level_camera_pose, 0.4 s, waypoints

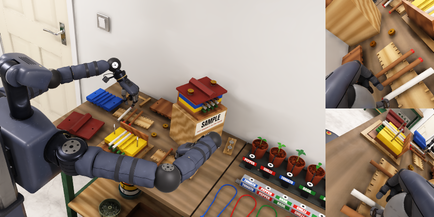R 167 1117 1059, 0 100 0, -84 0 54, 8, tips 15 30 125, 15 64 125, 6 43 74, -10 40 66, -21 39 59. L -97 1101 1464, 0 100 0, -89 0 46, 9, tips 16 -30 124, 15 -63 125, 6 -44 74, -10 -40 66, -22 -39 60. Base. Camera 1153, 4 61 79, 100 -7 0
R542779515500600500416500554008t500500500i500500500m500500500r500500500l500500500 L476775616500600500411500546009t500500500i500500500m500500500r500500500l500500500 B500500500

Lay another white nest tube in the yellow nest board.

R542781515500600500416500554007i499500501
